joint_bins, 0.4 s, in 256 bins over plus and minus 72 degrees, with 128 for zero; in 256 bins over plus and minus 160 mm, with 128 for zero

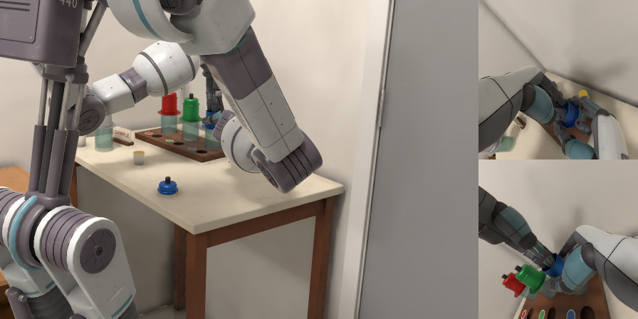R joints 48 12 -59 76 -27 -20 146, 797 211 113, 33 91 -25, 94 -34 0, 30, tips 22 22 153, 23 89 155, 9 56 79. L joints 48 16 -25 91 -4 -98 57, 794 216 157, 0 0 -100, -77 -64 0, 6, tips 21 -45 153, 34 -70 155, 9 -71 155. Torso joints 542. Base. Camera -803 -813 581, 82 48 -30, 51 -86 4

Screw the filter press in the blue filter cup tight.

128 128 128 128 128 128 128 33 128 128 128 128 128 128 128 128 128 127 131 128 131 135 134 119 0 129 124 127 127 131 127 128 132 127 128 128 128 128
